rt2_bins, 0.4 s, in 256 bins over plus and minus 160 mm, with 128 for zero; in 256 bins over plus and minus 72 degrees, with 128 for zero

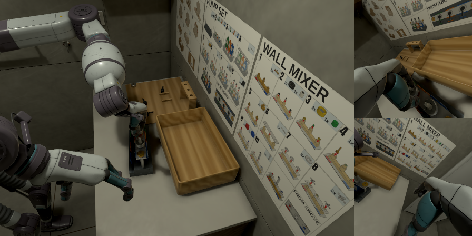R 614 -355 1210, 0 0 -100, 100 0 0, 119, tips 21 -14 152, 30 130 154, 6 130 154. L 696 11 1039, -1 -3 -100, -42 -91 3, 18, tips 21 -32 153, 22 -86 155, 9 -55 92. Camera 765 -637 1711, 10 72 -69, 99 -11 2

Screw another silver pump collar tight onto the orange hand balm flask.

0 128 128 128 128 128 128 0 128 128 128 128 128 128 128 128 128 129 129 128 128 127 54 227 128 126 128 128 124 128 128 128 128
